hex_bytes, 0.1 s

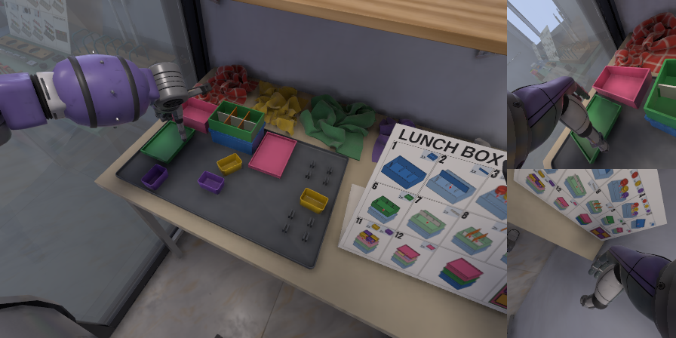R 327 285 -8, -9 55 -83, 68 64 36, 46, tips 15 16 124, 21 78 125, 4 78 125, -12 79 122. L -223 482 505, -4 100 -1, 55 2 -83, 65, tips 16 8 124, 16 -102 125, 6 -44 74, -10 -40 66. Base. Head 24 54. Camera 566, 0 81 59, 100 0 0

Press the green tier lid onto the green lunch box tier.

8008008008008008008538008008008008008008008008008008008007CD7EA8247F080F720528800800800800800800800800800800800800800800800800800
